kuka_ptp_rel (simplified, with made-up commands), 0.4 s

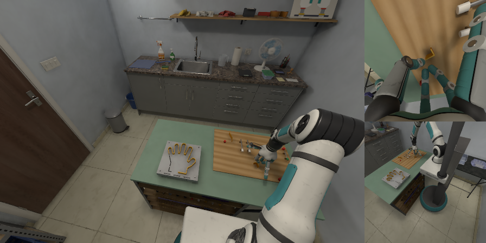R joints 24 43 100 0 38 48, 562 -218 914, 0 0 -100, 31 -95 0, 13, tips 0 -14 147, 113 -37 129, 8 12 147, -9 12 146, -109 -35 133. Torso joints 763. Base. Head 11 44. Camera 23 202 1714, 70 14 -70, 20 -98 0

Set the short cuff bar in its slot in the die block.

PTP_REL {A1 0.69, A2 1.91, A3 -1.62, A4 -0.02, A5 -0.49, A6 3.89}
